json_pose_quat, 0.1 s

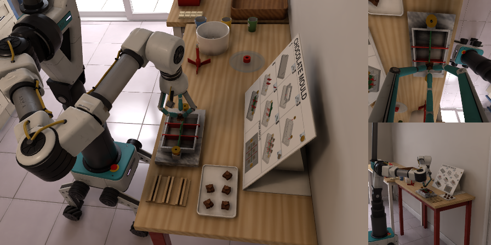R 500 -119 100, -3 21 -98, -94 34 10, 19, tips 0 -16 199, 14 9 200, -12 7 199. Base. Camera 765 -806 847, -24 64 -74, 96 26 -8
{"arm": {"position": [0.500, -0.119, 0.100], "rotation": [0.047, -0.568, 0.816, 0.096], "gripper": 0.019, "thumb": [0.000, -0.016, 0.199], "index": [0.014, 0.009, 0.200], "middle": [-0.012, 0.007, 0.199]}, "base": [0.000, 0.000, 0.000]}

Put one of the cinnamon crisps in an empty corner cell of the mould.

{"arm": {"position": [0.474, -0.091, 0.089], "rotation": [0.045, -0.572, 0.813, 0.100], "gripper": 0.016, "thumb": [0.000, -0.015, 0.199], "index": [0.012, 0.006, 0.199], "middle": [-0.013, 0.007, 0.199]}}
